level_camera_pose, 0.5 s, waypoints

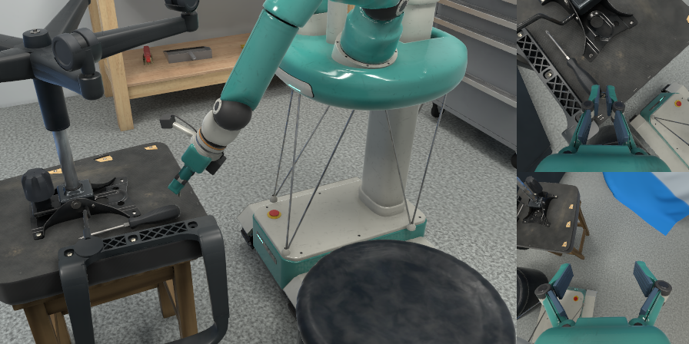R -280 377 1518, -55 75 -36, -56 -1 83, 96. L -180 623 942, -54 82 19, 34 0 94, 11. Camera 1284, -1 53 85, 100 1 0
R430594629445575464444499583096 L455656486446582519534500594011

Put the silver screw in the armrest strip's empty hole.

L463661470443582509517500599000
